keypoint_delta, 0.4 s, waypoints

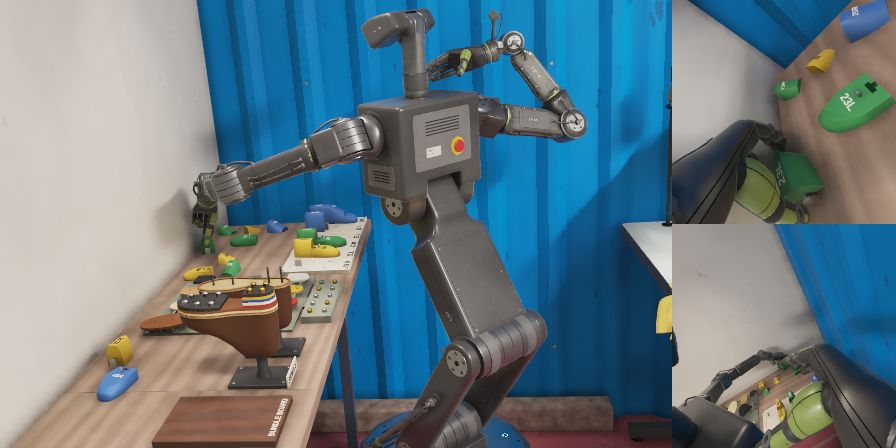R 286 209 2119, -66 40 -63, -71 -8 70, 96, tips 15 -12 123, 21 106 124, 4 106 125, -13 107 122, -28 104 102. L -467 657 2181, -26 96 -5, 14 -1 -99, 82, tips 15 2 124, 24 -95 125, 6 -95 125, -10 -40 66, -21 -39 59. Base. Camera 694, -3 29 96, 100 9 0

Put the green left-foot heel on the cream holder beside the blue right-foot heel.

R500500500t500500500 L500500500496500523504499477t500488500i500513500m500513500r500500499l501500500 B500500500
